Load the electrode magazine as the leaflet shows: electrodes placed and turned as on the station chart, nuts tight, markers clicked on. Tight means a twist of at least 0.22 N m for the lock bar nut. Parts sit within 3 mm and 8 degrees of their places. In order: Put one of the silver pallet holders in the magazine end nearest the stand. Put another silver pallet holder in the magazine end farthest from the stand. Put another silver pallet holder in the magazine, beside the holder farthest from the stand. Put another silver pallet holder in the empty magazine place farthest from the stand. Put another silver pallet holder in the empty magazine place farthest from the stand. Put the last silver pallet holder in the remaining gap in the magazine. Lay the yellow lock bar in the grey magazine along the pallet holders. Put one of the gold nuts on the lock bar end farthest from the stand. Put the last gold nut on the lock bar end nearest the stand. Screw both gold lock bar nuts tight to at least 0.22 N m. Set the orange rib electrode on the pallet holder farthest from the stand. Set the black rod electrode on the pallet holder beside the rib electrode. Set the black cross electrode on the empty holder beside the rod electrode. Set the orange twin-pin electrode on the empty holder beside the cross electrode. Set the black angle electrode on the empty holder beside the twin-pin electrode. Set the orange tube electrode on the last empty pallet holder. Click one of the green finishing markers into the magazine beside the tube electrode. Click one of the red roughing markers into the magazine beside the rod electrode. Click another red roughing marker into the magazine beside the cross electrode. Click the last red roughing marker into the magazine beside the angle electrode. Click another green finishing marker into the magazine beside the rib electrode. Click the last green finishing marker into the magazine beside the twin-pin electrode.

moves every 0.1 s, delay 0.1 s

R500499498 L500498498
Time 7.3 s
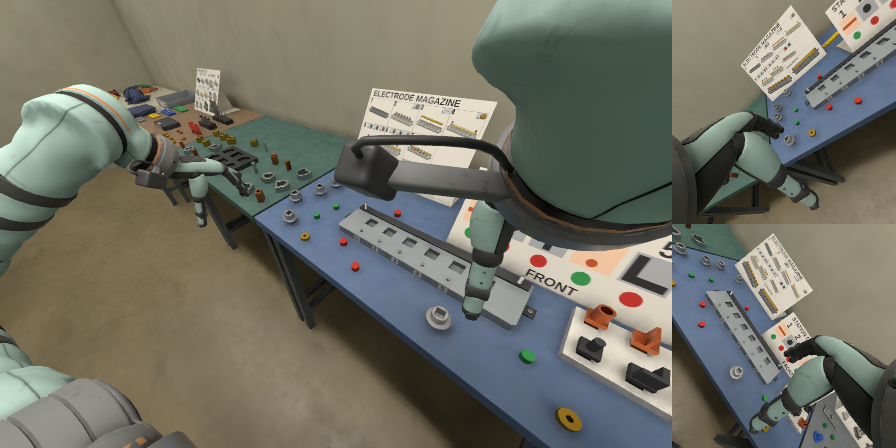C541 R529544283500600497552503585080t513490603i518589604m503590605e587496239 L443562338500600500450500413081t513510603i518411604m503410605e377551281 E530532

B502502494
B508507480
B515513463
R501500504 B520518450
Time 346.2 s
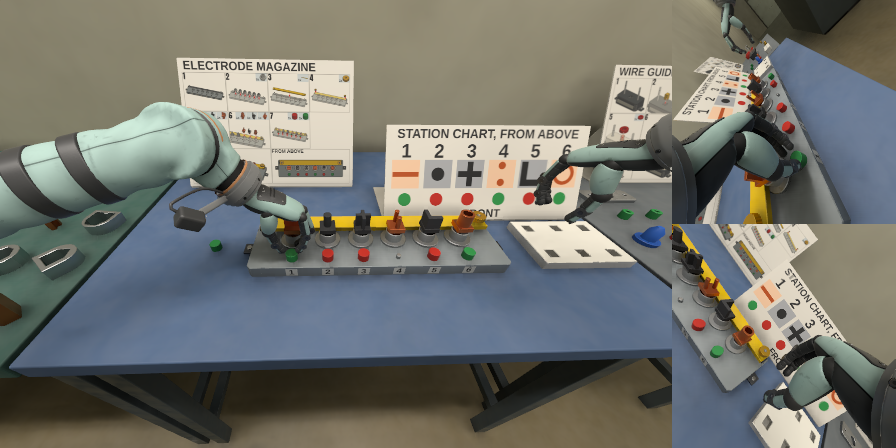C541 R584551321500600500474500597031t512517605i518561605m504561605e628522236 L484571319500600500402500478013t513473605i518448605m504448605e402537273 E497518

L500500498t500496500i500505500m500505500
L499503498t500495500i500505500m500505500
L499506499t500495500i500505500m500505500
L499506499t500495500i500505500m500505500
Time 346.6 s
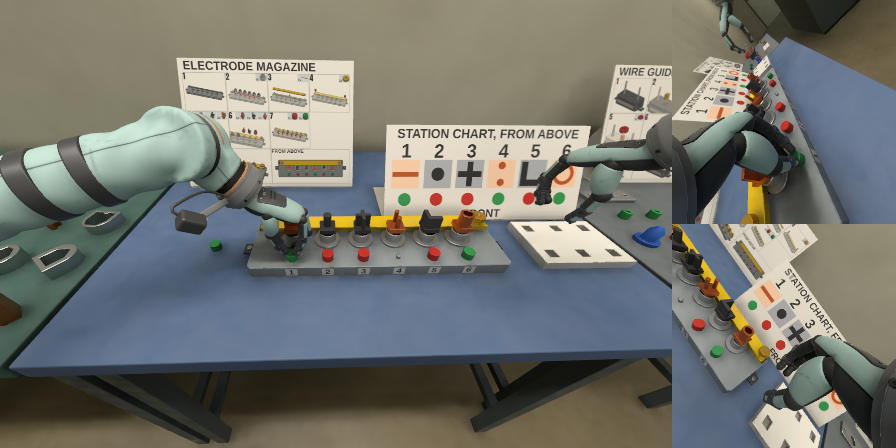C541 R584551321500600500474500597031t512517605i518561605m504561605e628522236 L484573319501600500402501478001t513468605i518454605m504455605e401537273 E497518

L499509499t500498499i500502500m500499500
L499511500t500494497i500502498m500500499
L498512500t501492497i500503498
L498512500
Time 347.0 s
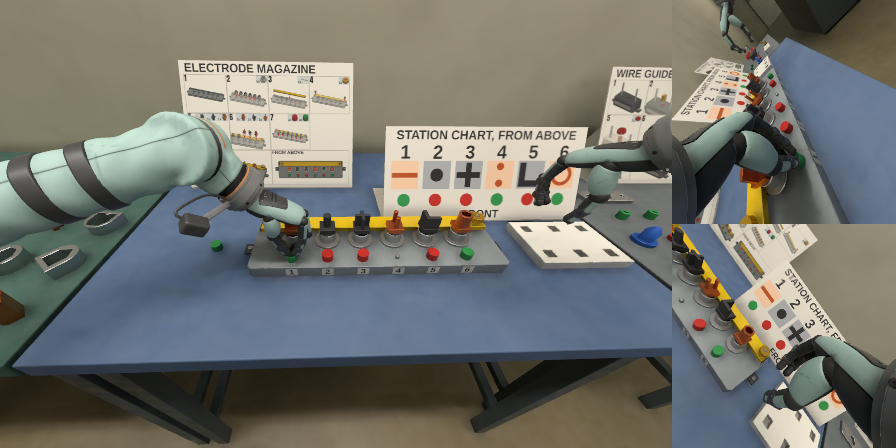C540 R584551321500600500474500597031t512517605i518561605m504561605e628523237 L484573319501600501403501478001t513469605i518455605m504456604e401538274 E497518

L498511500
L498503500
L498496500
L499495499
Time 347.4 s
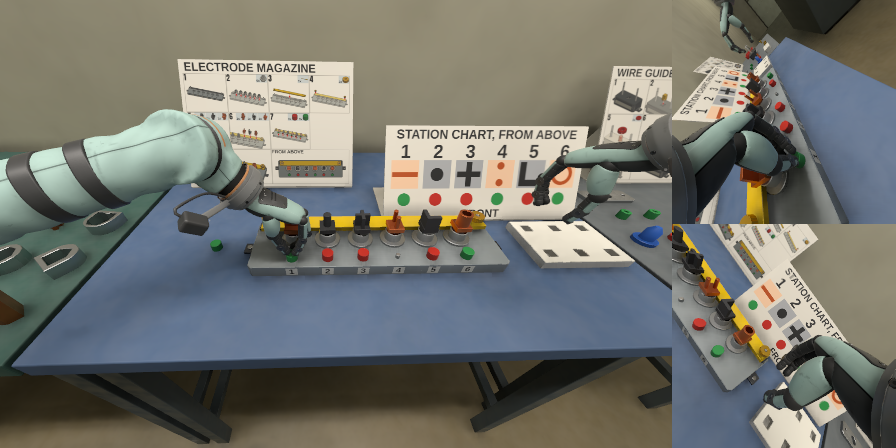C541 R584551321500600500474500597031t512517605i518561605m504561605e628522237 L483573319500600500403500478000t513466604i518457604m504456604e402538273 E497518

L500495498
Lt500495498i499503499m500501500
Lt501494498i499504499
Lt501493497i499505498m500502499
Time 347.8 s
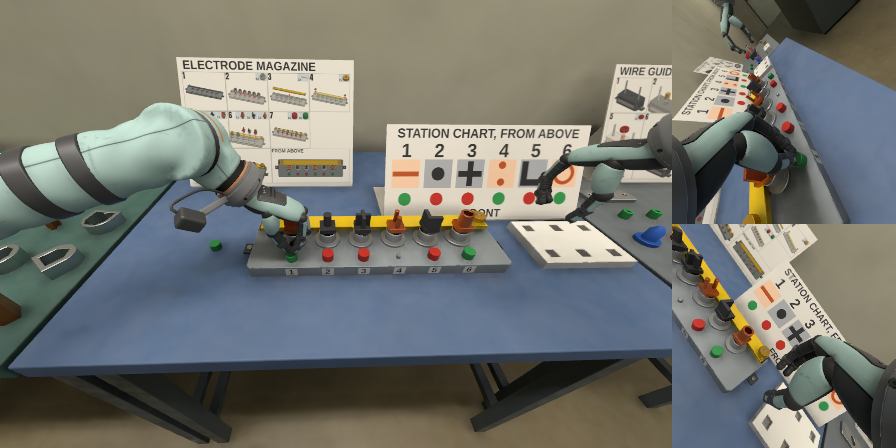C541 R584551321500600500474500597031t512517605i518561605m504561605e628522236 L484572318500600500402500478000t513464603i517456605m503457604e402537273 E497518

Lt501492497i500506498
L498491500
L495477500t501499500i500501500m500499501
L484469503500499500500t500501500i500499500m500497501
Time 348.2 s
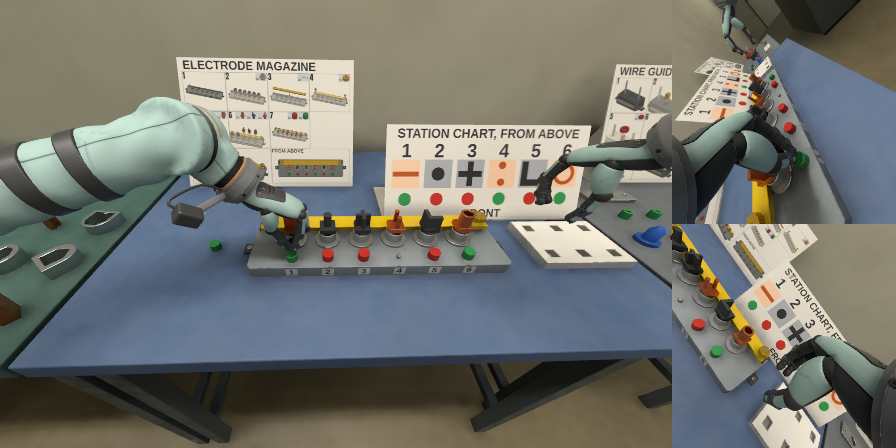C541 R584551321500600500474500597031t512517605i518561605m504561605e628522236 L483567319500600500402500478000t513463603i518456605m503457604e402535272 E497518

L467470508500498500500t500508501i500493500m500491501
L452484512500497500500t500516501i500488500m500485501
L444503515500497500500t500517501i500484501m500485501e480506485
L443518515500497500500i500489500m500490500e481510486
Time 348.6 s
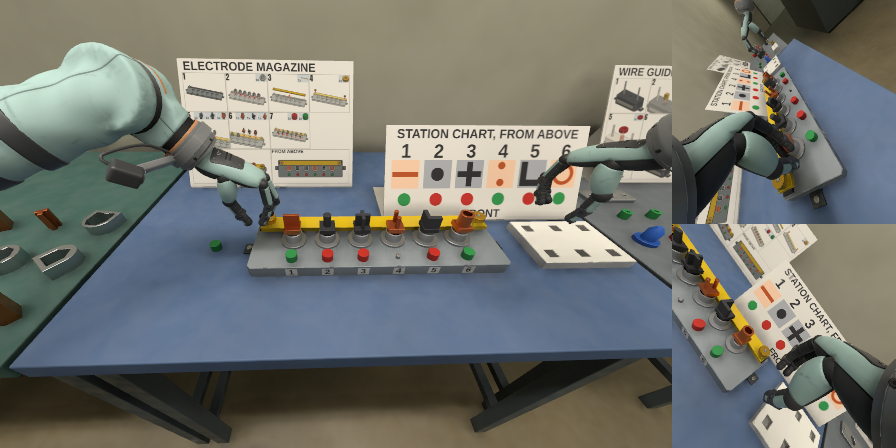C541 R584551321500600500474500597031t512517605i518561605m504561605e628522236 L464561324501600500403501474021t512477605i518444605m503443605e394534266 E497518

L448527514500497501500i500494500
L459529510
L474526506
L487517503500499500500
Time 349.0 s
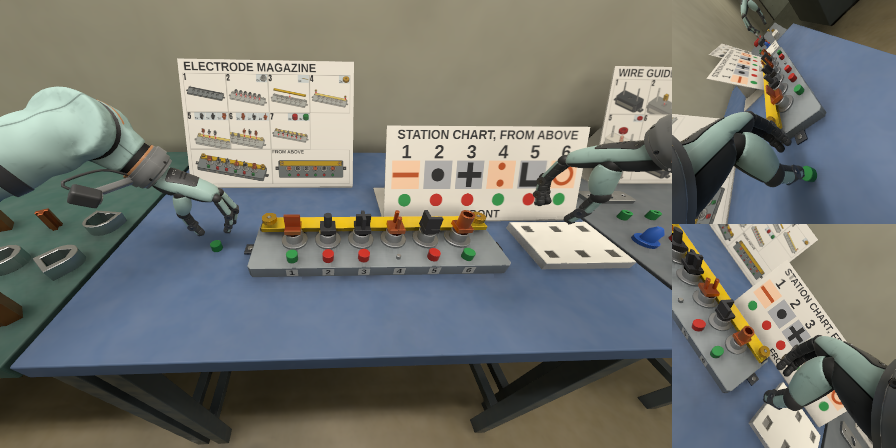C541 R584551321500600500474500597031t512517605i518561605m504561605e628522236 L446574329500600500404500472031t512483605i518439605m503439605e388540262 E497518

L495506500
hold
hold
hold
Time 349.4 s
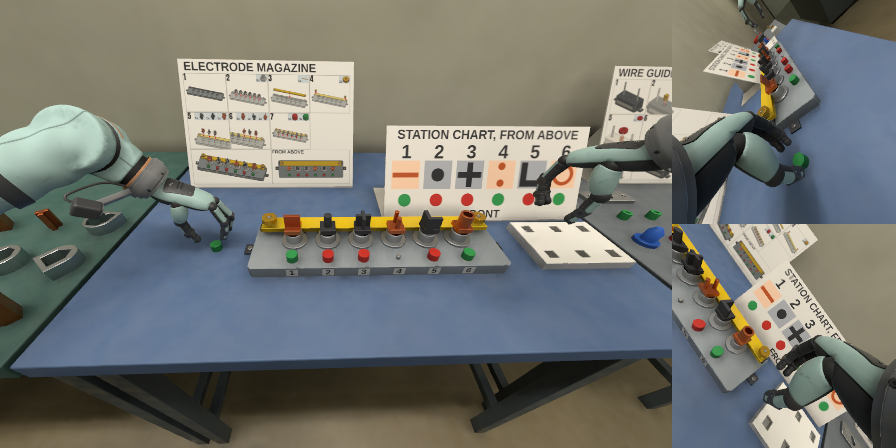C541 R584551321500600500474500597031t512517605i518561605m504561605e628522236 L445576329500600500404500471032t512483605i518439605m503438605e388541261 E497518

hold
hold
L501498499
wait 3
L501504499
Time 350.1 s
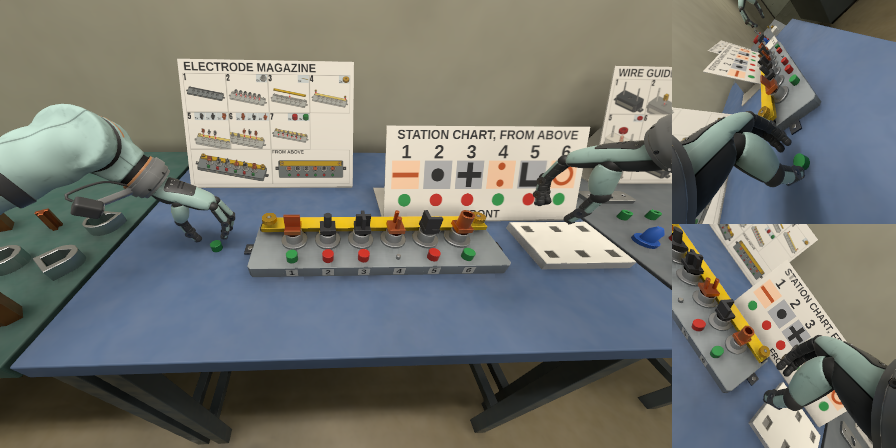C541 R584551321500600500474500597031t512517605i518561605m504561605e628522236 L445576330500600500404500471032t512483605i518439605m503438605e388541261 E497518

L501509499t500496500i500503500m500502500
L500510499t500494500i500506500m500505500
L500509499t500494500
L500507499t500494500i500506500m500505500
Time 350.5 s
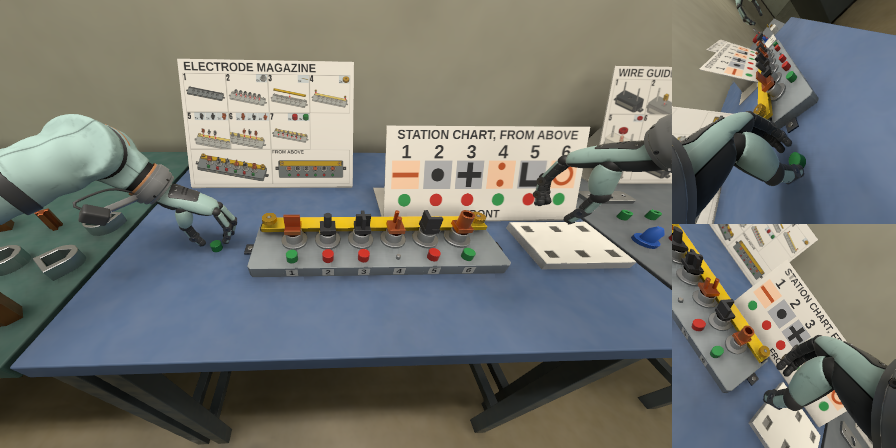C541 R584551321500600500474500597031t512517605i518561605m504561605e628522236 L446580330500600500404500471024t512479605i518443606m503442605e388543261 E497518

L500504499t500495500i500506500m500505500
Lt500495500i500506500m500505500
Lt500499500i500502500m500505500
Lt500496499i500503499m500500499
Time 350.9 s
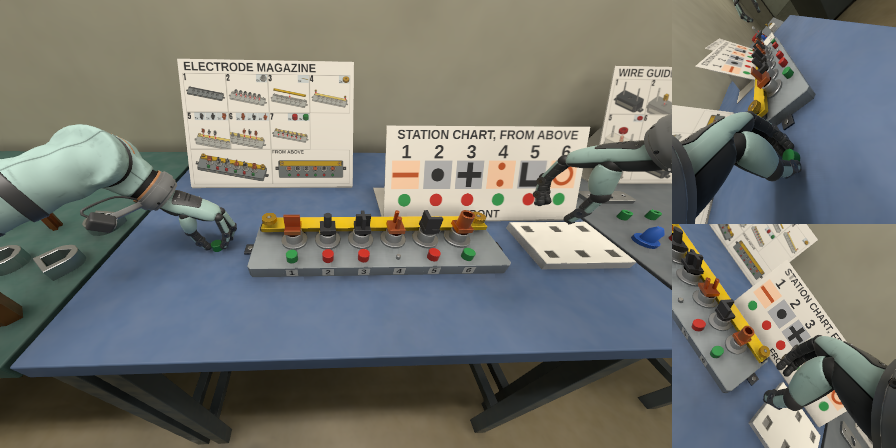C541 R584551321500600500474500597031t512517605i518561605m504561605e628522236 L446582330500600500404500471015t512475605i518448606m503447606e388543262 E497518

Lt501492497i500505498m500501499
Lt501487496i499507498m500502499
Li499507498m500503499
Lm500504499
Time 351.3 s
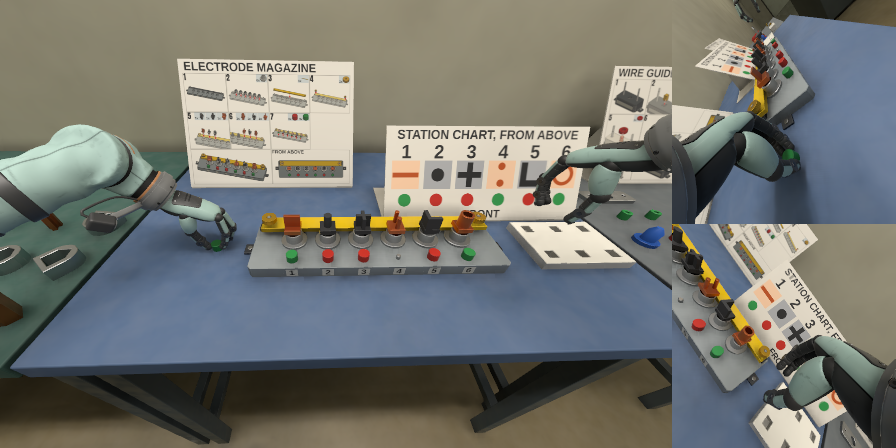C541 R584551321500600500474500597031t512517605i518561605m504561605e628522236 L446582330500600500404500471013t512473604i518448606m503446605e388543261 E497518

Li500508497
L500496499
L500485499
L503471498
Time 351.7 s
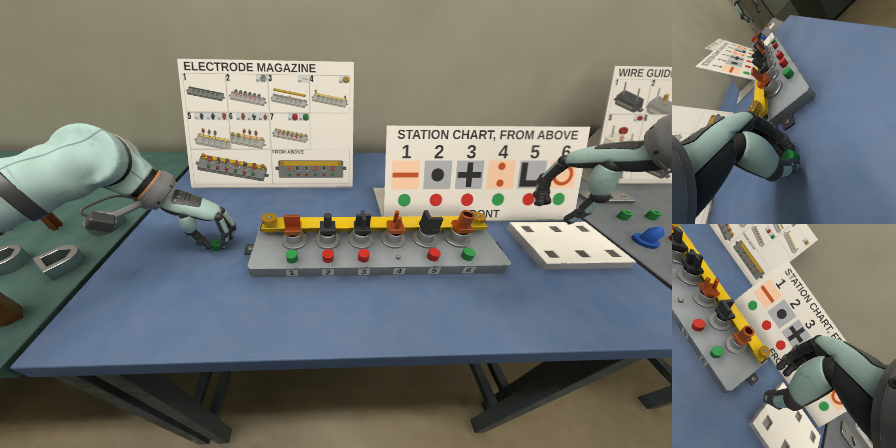C541 R584551321500600500474500597031t512517605i518561605m504561605e628522236 L446579330500600500404500471013t512473604i518449605m503447605e388542261 E497518

L514459497
L527453496e516478512
L542458494500501500500e521479515
L552468493
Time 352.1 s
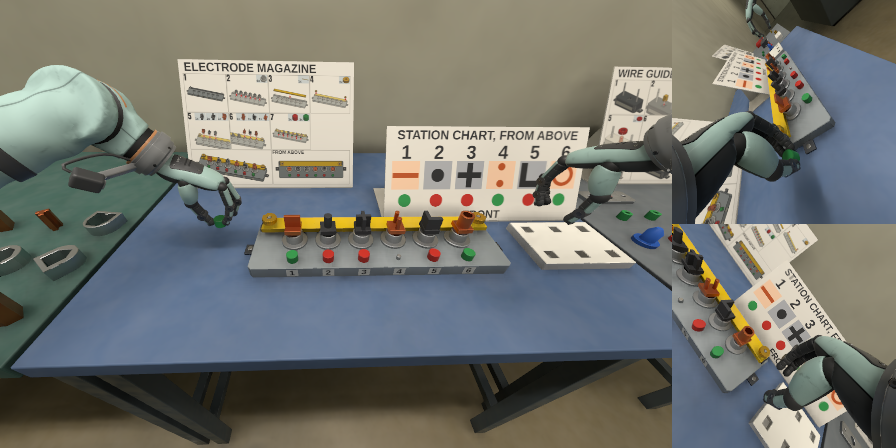C540 R584551321500600500474500597031t512517605i518561605m504561605e628523236 L457562328500600500404500471013t512473604i518449605m503447605e394534266 E497518

L557478493500502500500
L559485492
L560492491501501499500
L561497491501502499500
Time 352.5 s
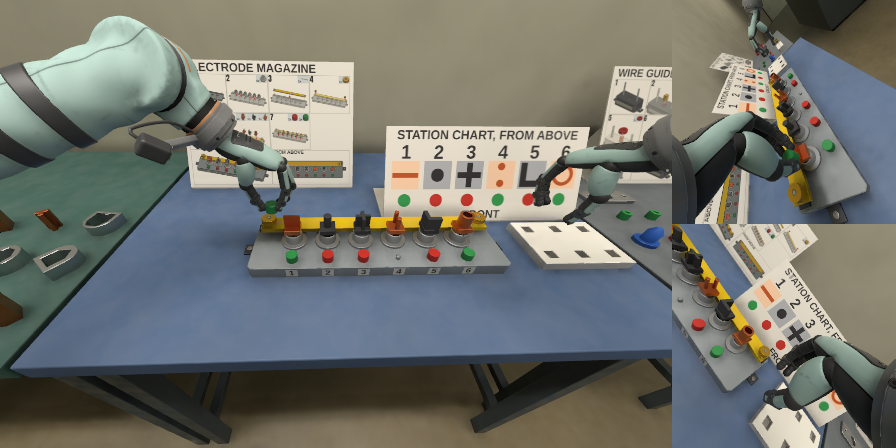C541 R584552321500600500474500597031t512517605i518561605m504561605e628522236 L483555325500600500404500473013t512473604i518449605m503447605e407529275 E497518

L561502491e540497518
L561506491e543496516
L559511492500502499500
L557516492
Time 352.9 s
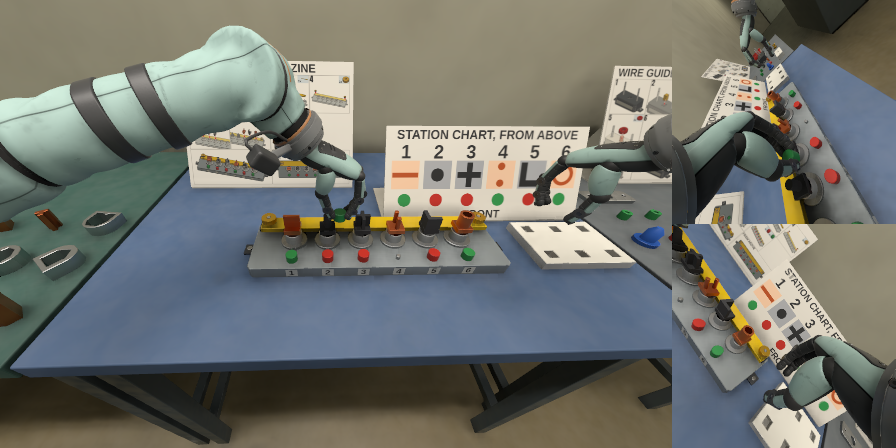C541 R584551321500600500474500597031t512517605i518561605m504561605e628522236 L510558322499600499403499476013t512473604i518449605m503447605e426528282 E497518

L551523493501501499500
L543528494
L527527495
L512523497
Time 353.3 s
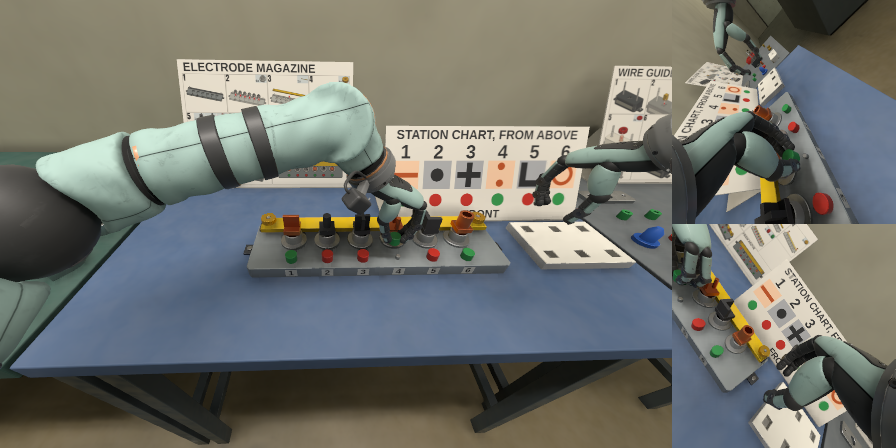C541 R584552321500600500474500597031t512517605i518561605m504561605e628522236 L528568320499600499403499477013t512473604i518449605m503447605e439531284 E497518

L503513499501501499500
L500504499
hold
Lt503489497m501504498
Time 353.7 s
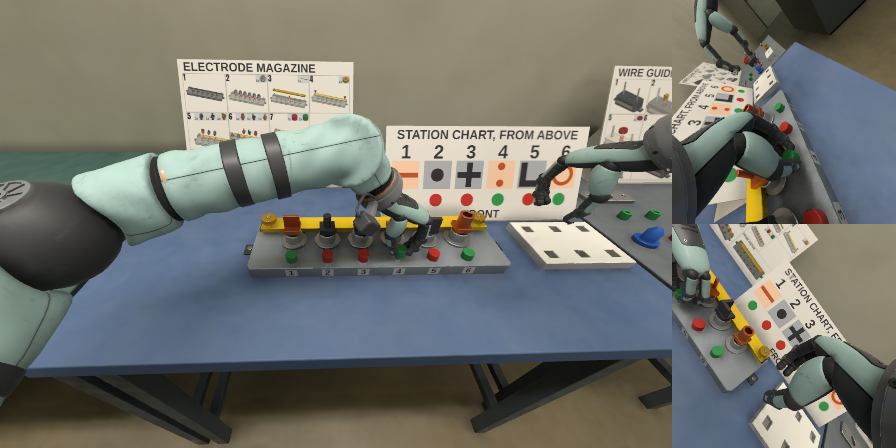C541 R584551321500600500474500597031t512517605i518561605m504561605e628522236 L530573320500600500402500478013t512473604i518449605m503447605e441535285 E497518

hold
hold
L498498499
hold
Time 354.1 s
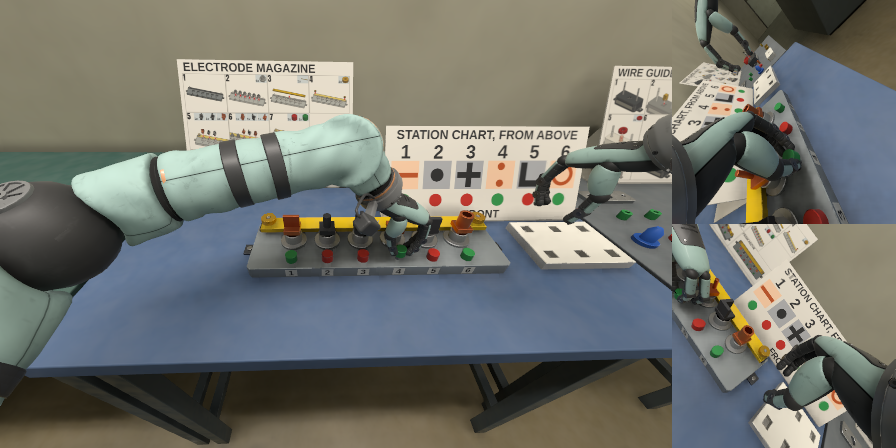C541 R584551321500600500474500597031t512517605i518561605m504561605e628522236 L530573320500600500402500478013t514473605i518449605m504447605e441535285 E497518

L498498499
hold
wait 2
L499500498
L499502498
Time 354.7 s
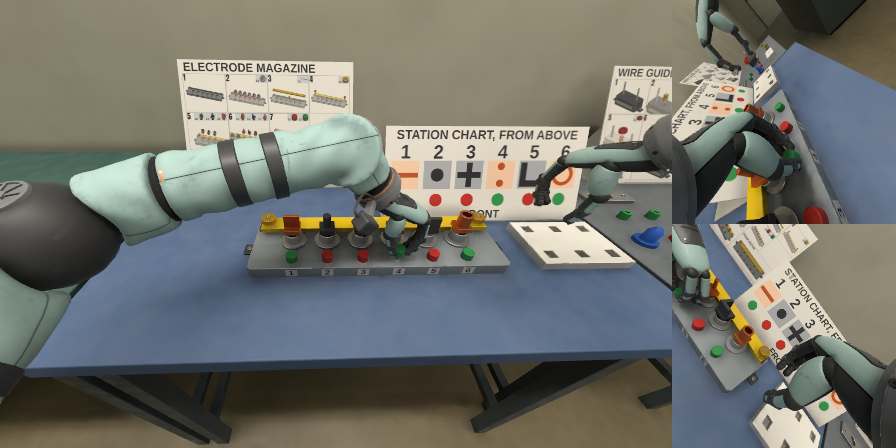C541 R584551321500600500474500597031t512517605i518561605m504561605e628522236 L530573320500600500402500478013t514473605i518449605m504447605e441535285 E497518

L499503499
L499503499
L499503499
L499502498t500492498i499505499m500503499
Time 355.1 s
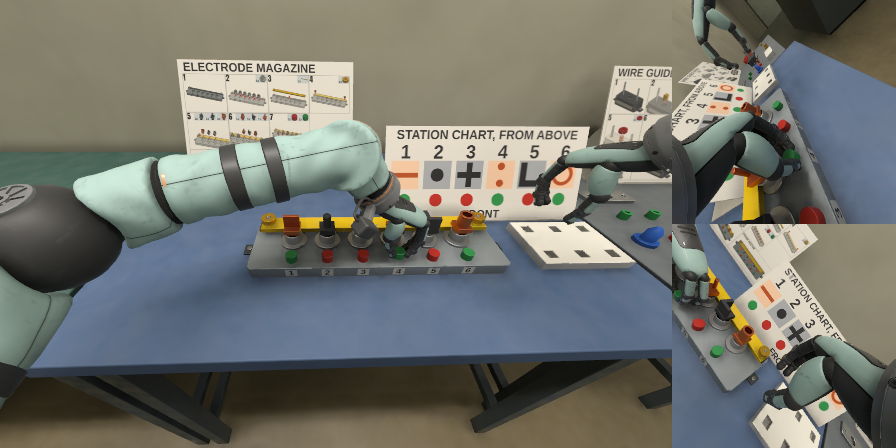C541 R584551321500600500474500597031t512517605i518561605m504561605e628522236 L530575320500600500402500478013t514473605i518449605m504447605e440537285 E497518

Lt500497500i500502500m500501500
L499499499t500501500i500499500m500499500
Lt500501500m500499500
Lt500502500i500498500m500498500
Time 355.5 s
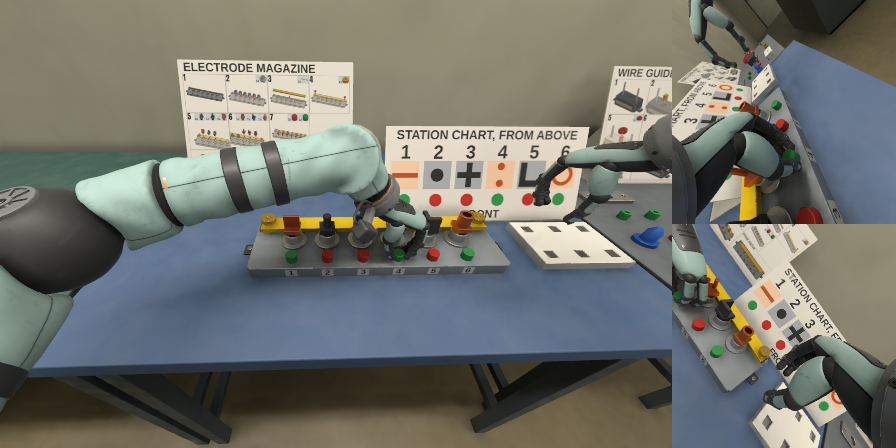C540 R584551321500600500474500597031t512517605i518561605m504561605e628522236 L530576320500600500402500478015t513475605i519448606m504446605e440537286 E497518

Lt500502500i500497500m500497500
Lt501504500i500496500m500496500
Lt500503500i500496500m500498500
hold
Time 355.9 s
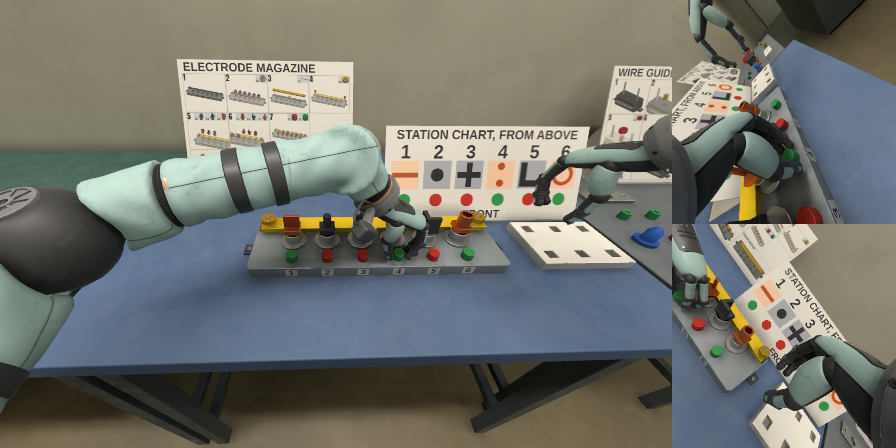C541 R584552321500600500474500597031t512517605i518561605m504561605e628522236 L530576320500600500402500478020t513477605i519445606m504443605e440537285 E497518

Li499499500
hold
L499492499
L499486500t499495500i500504500m500502501
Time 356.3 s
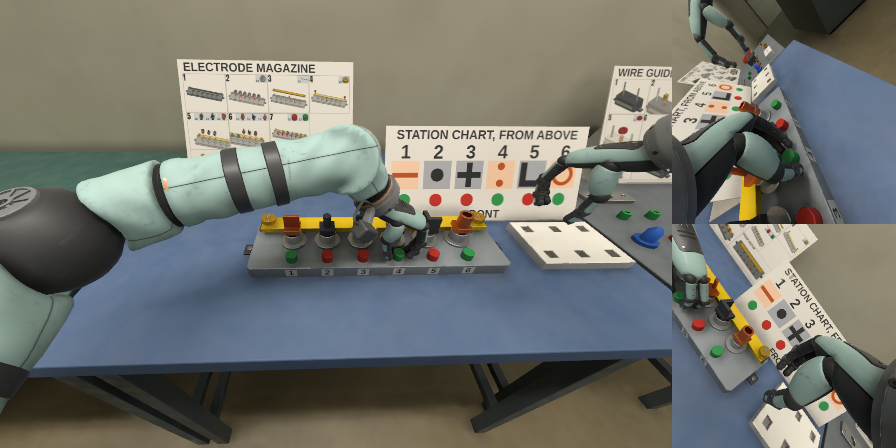C541 R584551321500600500474500597031t512517605i518561605m504561605e628522236 L530575320500600500402500478024t513479605i518443606m503442605e441536285 E497518

L498489500t499493500i500506500m500505501
L499494499i500506500m500505500
L499497499t500494499i500506499m500506499
Lt500494500i500506500m500506500
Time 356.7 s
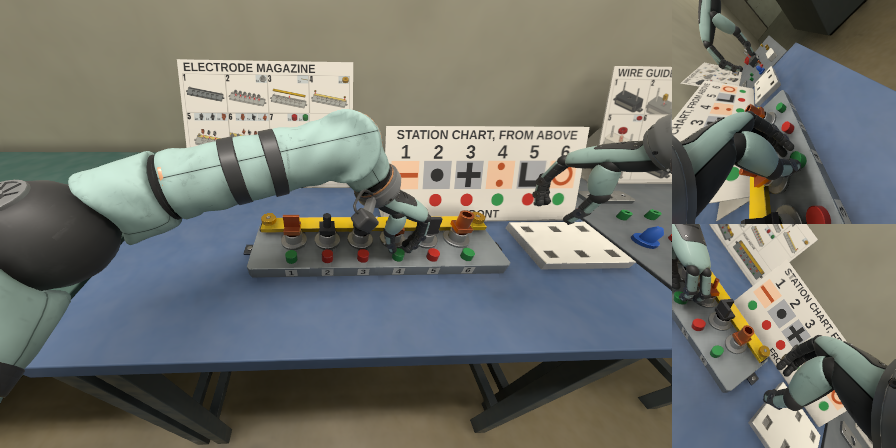C541 R584551321500600500474500597031t512517605i518561605m504561605e628522236 L530572320500600500402500478011t512472605i518450605m504448605e441535285 E497518

L499499499t500495500i500505500m500505500
L499499499t500495500i500505500m500505500
L499502499t500494500i500506500m500506500e502500500
L499506499t500497500i500503500m500502500
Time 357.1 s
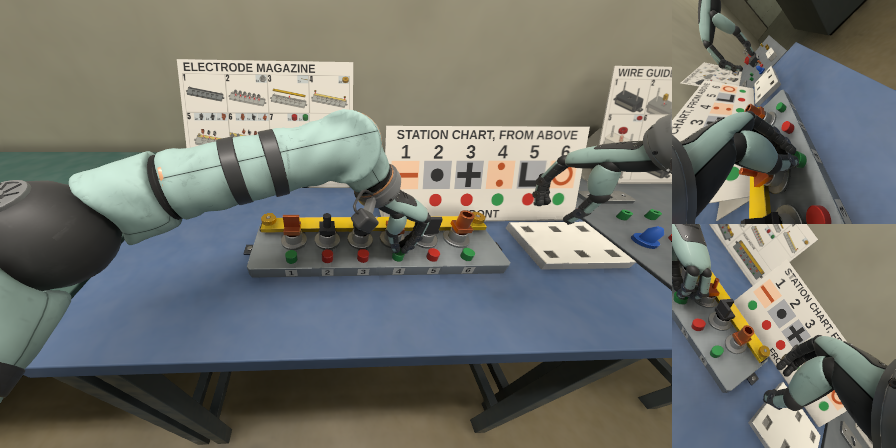C541 R584552321500600500474500597031t512517605i518561605m504561605e628522236 L530573320500600500402500478000t512466605i518456606m503455606e441535285 E497518

L499506498t501494498i500504499m500502499
L499509499t501490497i499507498m500503499
L499511500t502486495i499509497m500504499
L499512500
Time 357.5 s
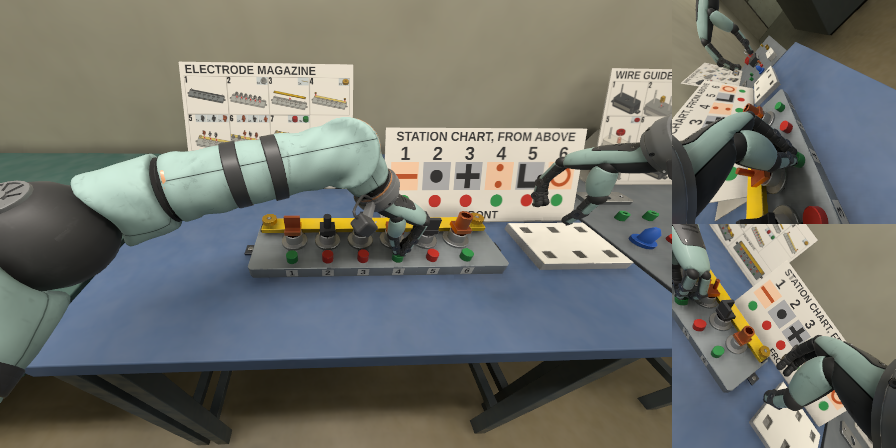C540 R584552322500600500474500597031t512517605i518561605m504561605e628523238 L530574321501600501403501478000t512464605i518458606m503458605e441536286 E497518

Lt501492497i500505498m500502499
L500511501t502494498m500501500
L500503501
L500496501i499503499
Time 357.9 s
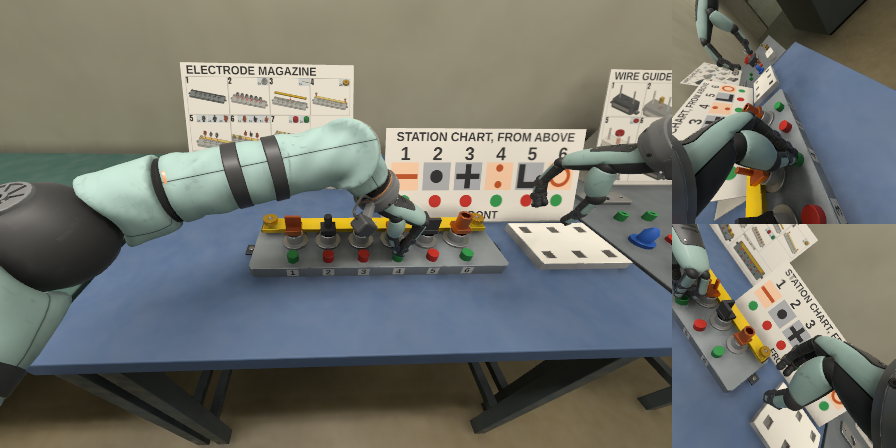C540 R584552322500600500474500597031t512517605i518561605m504561605e628523238 L530574321500600500403500478000t512464604i518459605m503458605e441536286 E497518

L500495500t501495499
L499495498t501494498i499502499
hold
hold
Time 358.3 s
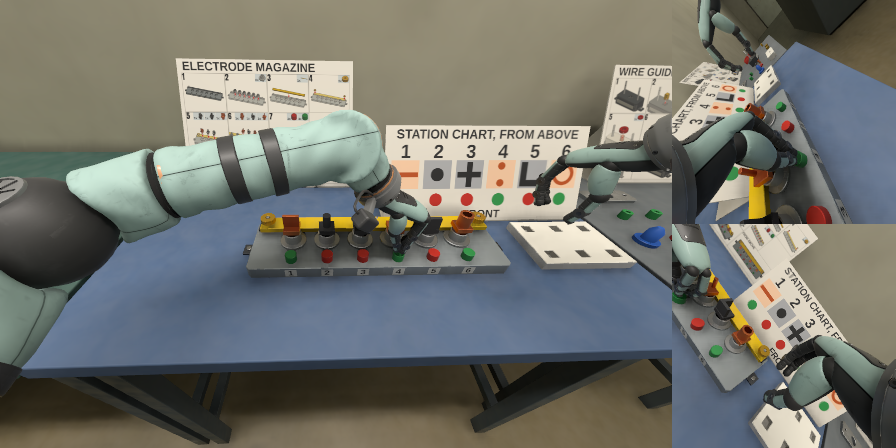C541 R584551321500600500474500597031t512517605i518561605m504561605e628522236 L530572320500600500402500478000t511465605i517459605m503458605e441534285 E497518

Lt502493498
Lt502492498i500503499
hold
L500500499t502495499i500501500
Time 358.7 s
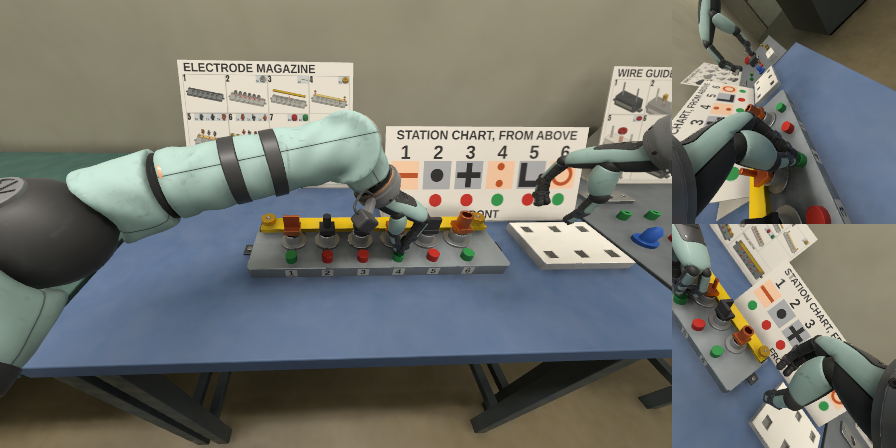C541 R584552321500600500474500597031t512517605i518561605m504561605e628522236 L530572320500600500402500478000t511465605i518459605m503458605e441534285 E497518

Lt501497499i499500500m501500500
L499499499t501498499i500499500m501500500
Lt501497499i500501500m500501500
Lm500501500
hold
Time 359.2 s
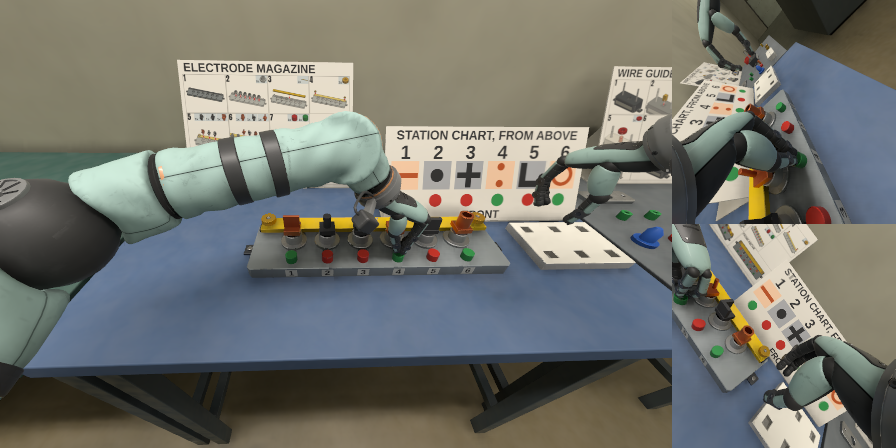C540 R584552321500600500474500597031t512517605i518561605m504561605e628522236 L530573320500600500402500478000t512465605i518458606m504458605e441535285 E497518

Li500502499
Lt501496499
hold
Lt501495499i499503499
hold
Lt501496499
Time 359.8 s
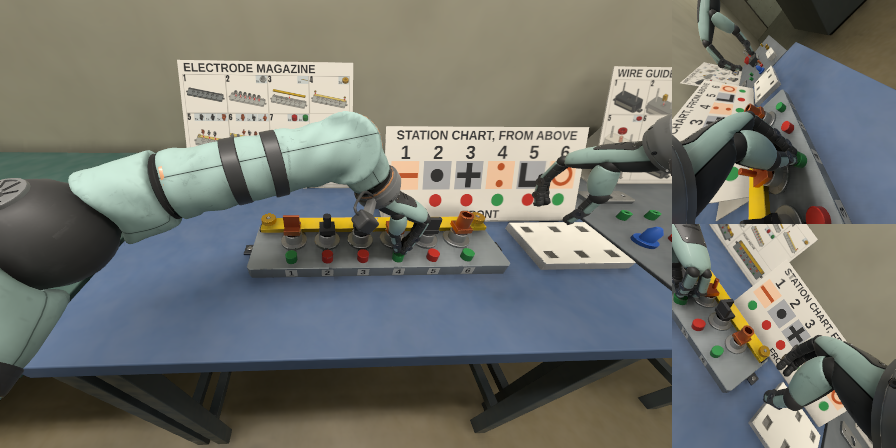C540 R584552321500600500474500597031t512517605i518561605m504561605e628522236 L530573320500600500402500478000t512464605i517457606m504458606e441535285 E497518

Lt501497498i500502499
hold
hold
Rt501501500m500499500 L498496499500499500500t501495499i500504499m500501499
Rt501495500i500505500m500505500 L493485498500498500500
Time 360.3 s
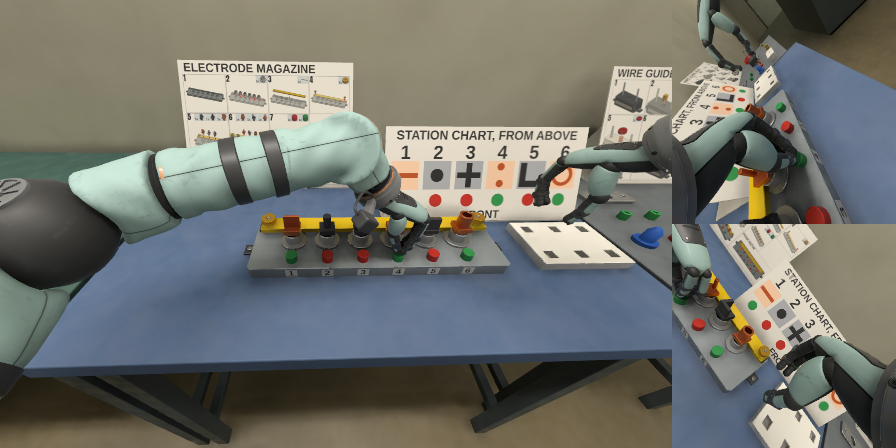C540 R584552321500600500474500597031t512517605i518561605m504561605e628522236 L530573320500600500403500478000t512465604i518457605m504458606e441534285 E497518

Rt500490500i500510500m500510500 L485473498500496500500i500503499
Rm500509500 L468468497500491500500t500503500i500496501m499494501
L451468495500486500500t500518501i501480502m499484501
L440474495500484500500t500528500i501475500m500475500
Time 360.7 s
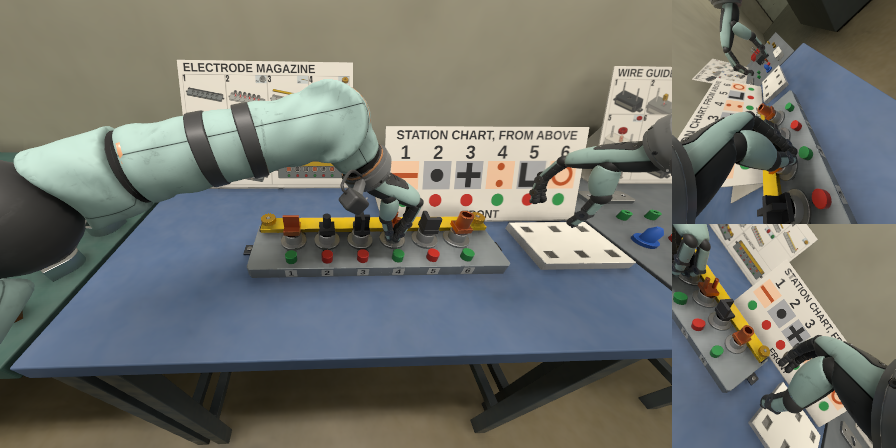C540 R584552321500600500474500597048t512509605i518570606m503570605e627522236 L520562320500600501405500468000t512466605i518455606m503455606e428526282 E497518

L436481495499483500500t501523499i499478498m500482499e448483478
L436485495499482500500m500486499
L435488495499481501500i499495499
L434491495499481501500t500502500m500496500
